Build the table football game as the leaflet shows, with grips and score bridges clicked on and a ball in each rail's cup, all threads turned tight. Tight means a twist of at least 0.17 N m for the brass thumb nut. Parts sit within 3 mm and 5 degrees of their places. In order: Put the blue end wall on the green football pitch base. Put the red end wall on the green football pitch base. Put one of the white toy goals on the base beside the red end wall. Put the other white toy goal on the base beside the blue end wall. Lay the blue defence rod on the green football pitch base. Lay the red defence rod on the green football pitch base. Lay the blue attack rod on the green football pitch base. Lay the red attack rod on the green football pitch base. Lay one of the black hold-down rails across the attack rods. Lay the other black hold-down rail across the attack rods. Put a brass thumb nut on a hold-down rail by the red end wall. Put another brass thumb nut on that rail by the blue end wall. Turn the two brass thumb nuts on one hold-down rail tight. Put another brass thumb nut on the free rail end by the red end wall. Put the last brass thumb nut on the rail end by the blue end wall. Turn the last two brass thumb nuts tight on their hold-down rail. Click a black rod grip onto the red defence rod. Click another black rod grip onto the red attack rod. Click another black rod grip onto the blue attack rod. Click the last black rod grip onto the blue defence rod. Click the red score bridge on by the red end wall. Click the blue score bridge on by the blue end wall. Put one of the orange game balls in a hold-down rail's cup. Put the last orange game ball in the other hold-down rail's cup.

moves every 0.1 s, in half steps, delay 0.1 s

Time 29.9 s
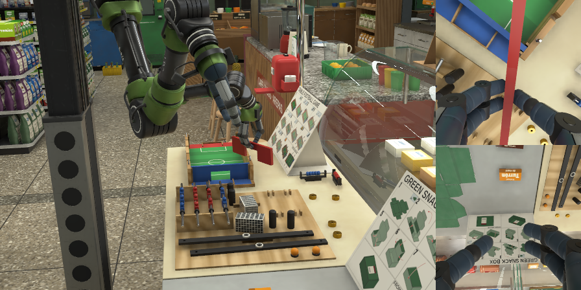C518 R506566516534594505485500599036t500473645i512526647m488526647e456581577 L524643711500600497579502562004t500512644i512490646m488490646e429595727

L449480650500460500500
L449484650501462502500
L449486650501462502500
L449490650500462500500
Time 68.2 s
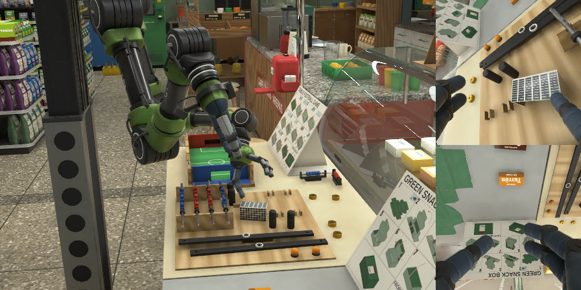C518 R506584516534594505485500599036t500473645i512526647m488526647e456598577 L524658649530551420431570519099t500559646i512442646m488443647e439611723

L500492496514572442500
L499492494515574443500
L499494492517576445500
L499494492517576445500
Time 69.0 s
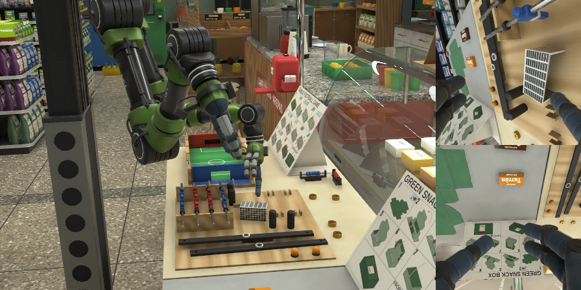C518 R506584516534594505485500599036t500473645i512526647m488526647e456598577 L523657646489562423529577557099t500559646i512442646m488443647e446609718

L496500486532576453500
L496502486535576454500
L495504485538576457500
L494508485541574458500
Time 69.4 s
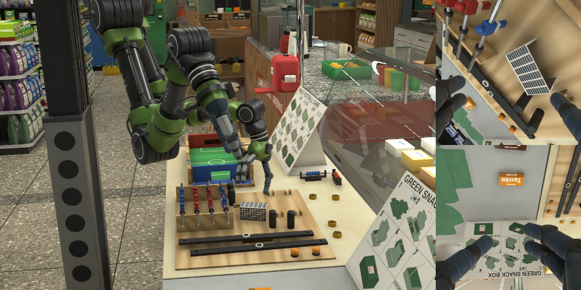C518 R506584516534594505485500599036t500473645i512526647m488526647e456598577 L523657644478581446573551545099t500559646i512442646m488443647e449607713

L495510483543572459500
L493514483548572460500
L493514483549568462500
L491518484550562465500
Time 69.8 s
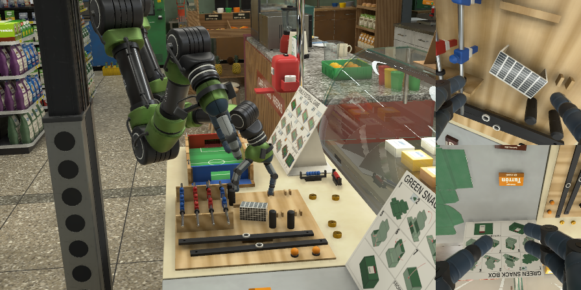C518 R506584516534594505485500599036t500473645i512526647m488526647e456598577 L522660641483597481597520516099t500559646i512442646m488443647e449605706

L492520486546554469500
L493520488542544475500
L495518493531534482500
L494516496522524486500
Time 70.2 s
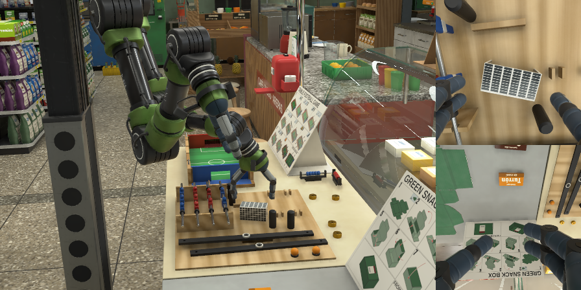C518 R506584515534594505485500599036t500473645i512526647m488526647e456598577 L522664639499599513599503486099t500559646i512442646m488443647e448604700

L496512500514514492500
hold
hold
hold
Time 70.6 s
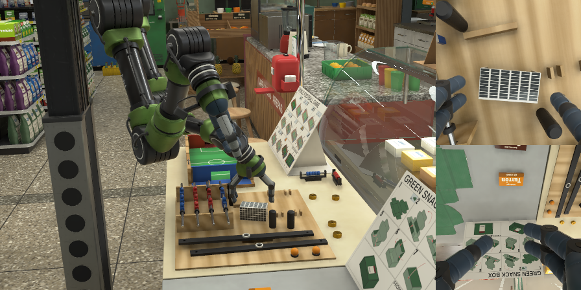C518 R506584516534594505485500599036t500473645i512526647m488526647e456598577 L522666639505598521598500478099t500559646i512442646m488443647e447603698

L500510504497498499500
L501522506
L501534508
L501538506498500501500t500496500i500505500m500504500
L500534504m500505500
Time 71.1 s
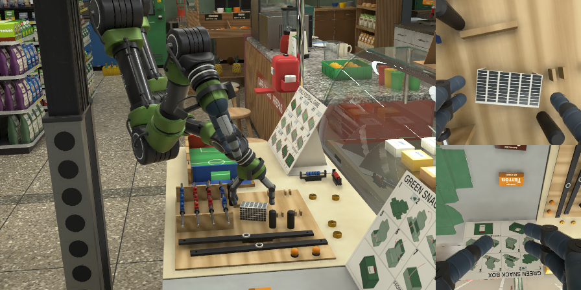C518 R506584516534594505485500599036t500473645i512526647m488526647e456598577 L522669640505598520598500479099t500559646i512442646m488443647e447603698

L498526505t500495500i500506500m500505500
L497514503t500495500i500506500m500505500
Lt500495500i500506500m500505500
L498500501t500495500i500506500m500505500
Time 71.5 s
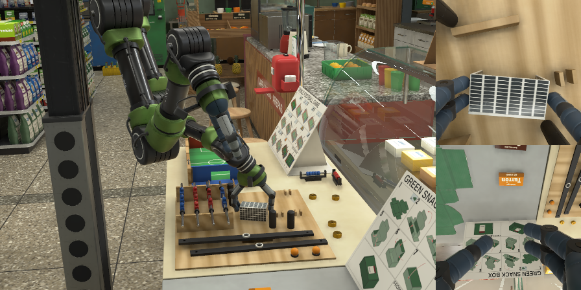C518 R506584516534594505485500599036t500473645i512526647m488526647e456598577 L522675640504598520598500479088t500554646i512449646m488448647e447603698

Lt500495500i500506500m500505500
Lt500501500i500501500m500505500
Lt500497500i500502500m500502500
Lt500490500i500507500m500506500
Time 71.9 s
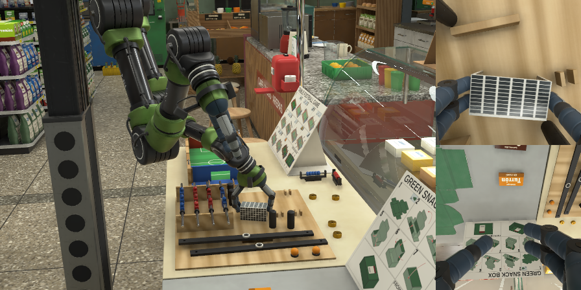C518 R506584516534594505485500599036t500473645i512526647m488526647e456598577 L522675640504598520598500479082t500552646i512452646m488453647e448603698

Lt500482499i500512500m500510500
R497490503e500490500 L499490503t500481499i500514500m500513500e501490497
R497474503e500476500 L499474503t500481498i500516499m500515499e501476497
R496456502e501460497 L499456503t500482499e501460497
R496442502e504448494 L496442502e502452499
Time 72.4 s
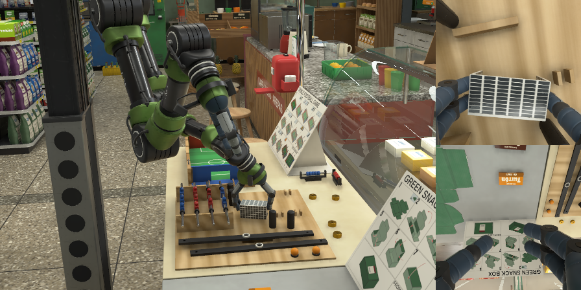C518 R506581516534594505485500599036t500473645i512526647m488526647e456597577 L522672640505598520598500479078t500548645i512453646m488453647e448602698

R496436502e506444493 L496438502e500450500
R497442503e503446497 L496442502e501448497
R499446503e502448499 L499446503e503448497
R499450503e500450500 L499450503e503448497
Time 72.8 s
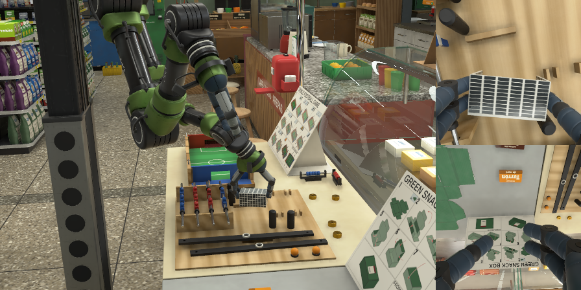C518 R506571516534594505485500599036t500473645i512526647m488526647e457587576 L522662640505598520598500479078t500548645i512453646m488453647e447593698

R498450501e500450500 L499450503e503448497
R496450502e500450500 L496450502e503448497
R496456502e498454505 L496456502e503446497
R497470503e496466506 L496472502e504458494
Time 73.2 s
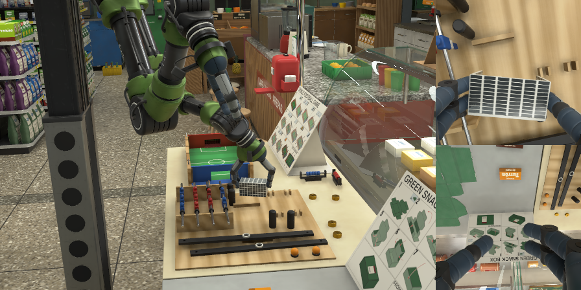C518 R506562515534594505485500599036t500473645i512526647m488526647e457578576 L522653640504598520598500479078t500548645i512453646m488453647e447584698

R497486503
hold
hold
hold
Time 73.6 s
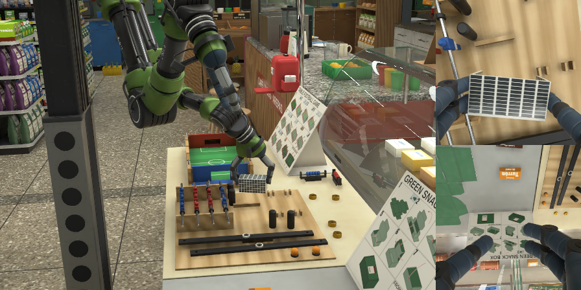C518 R506560516534594505485500599036t500473645i512526647m488526647e456574577 L522651640504598520598500479078t500548645i512453646m488453647e447579698

hold
L498498505
L492500521500498500500
L485504541500496500500
L474506570500492500500
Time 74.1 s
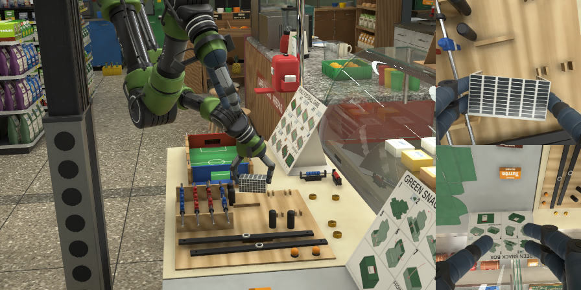C518 R506560515534594505485500599036t500473645i512526647m488526647e456574577 L522651641504598520598500479078t500548645i512453646m488453647e447579699

L465506596500490500500
L458506619500486500500
L453504634500484500500
L451504643500484500500
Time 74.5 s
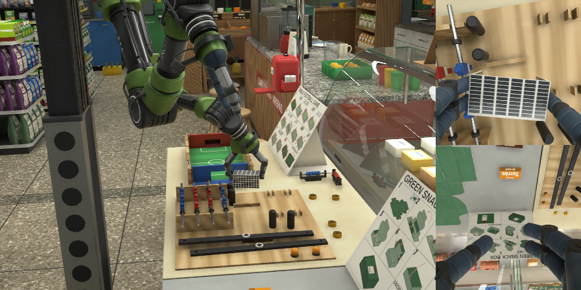C518 R506560516534594505485500599036t500473645i512526647m488526647e456574577 L517652656503598520599500485078t500548645i512453646m488453647e439585711

L450504646502484499500
L449510644502484499500
L447518640502484499500
L450530631502484499500
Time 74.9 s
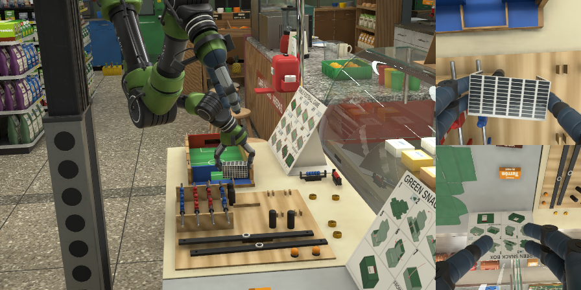C518 R506560516534594505485500599036t500473645i512526647m488526647e456574577 L508653681501598520600500495078t500548645i512453646m488453647e424589727

L452542621502484499500
L460550598500486500500
L466552578500488500500
L477548552
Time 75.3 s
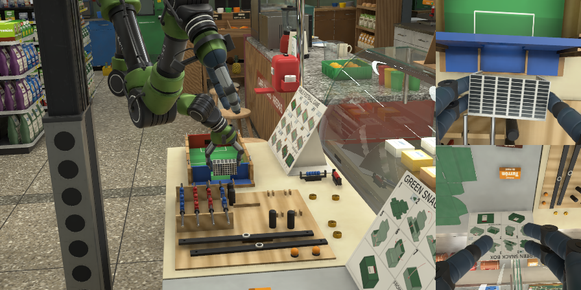C518 R506560516534594505485500599036t500473645i512526647m488526647e456574577 L499660703500598520600500505078t500548645i512453646m488453647e410588737

L485542531502494499500
L491526515
hold
hold
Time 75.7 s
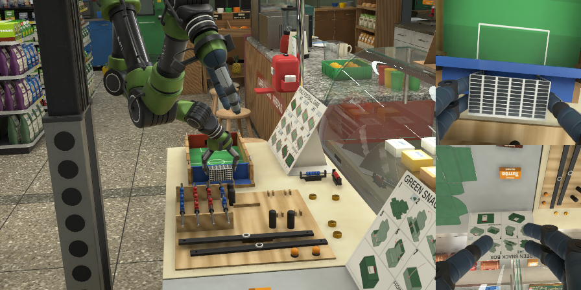C518 R506560515534594505485500599036t500473645i512526647m488526647e456574577 L496668710499598520600500509078t500548645i512453646m488453647e407588738

hold
hold
L499502503
L502504504499500503500
L502508504
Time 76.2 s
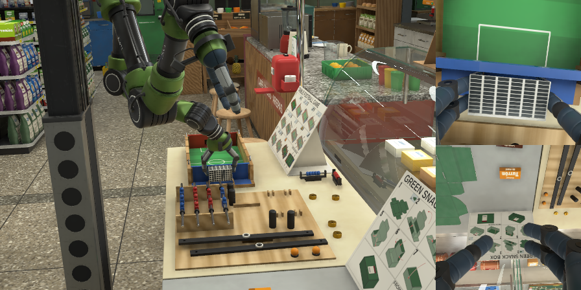C518 R506560516534594505485500599036t500473645i512526647m488526647e456574577 L496668710499598520600499509078t500548645i512453646m488453647e407588738

L502508506
L500510504
L500510504
L499512503
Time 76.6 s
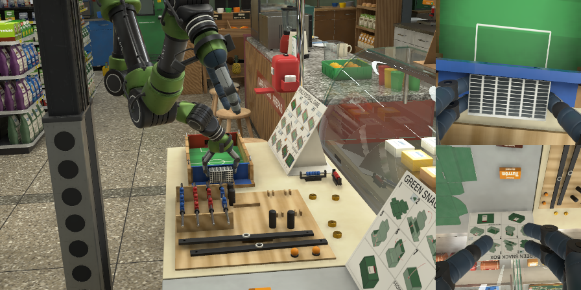C518 R506560516534594505485500599036t500473645i512526647m488526647e456574577 L496670711497598520600501509078t500548645i512453646m488453647e408588737

L498512501
L498508501
L498504501
hold
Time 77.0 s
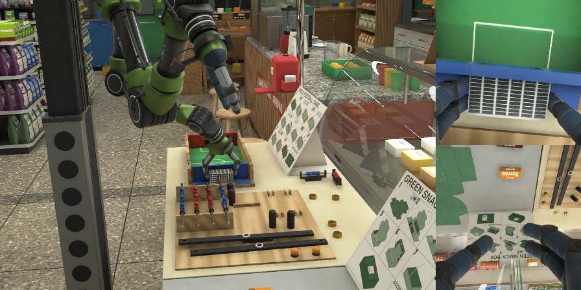C518 R506560516534594505485500599036t500473645i512526647m488526647e456574577 L496672711497598520600501509078t500548645i512453646m488453647e409588737

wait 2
Lt500491500i500508500m500508500
Lt500499500i500500501m500500501
Lt500501500i500498500m500498500
Lt500502500i500497500m500497500
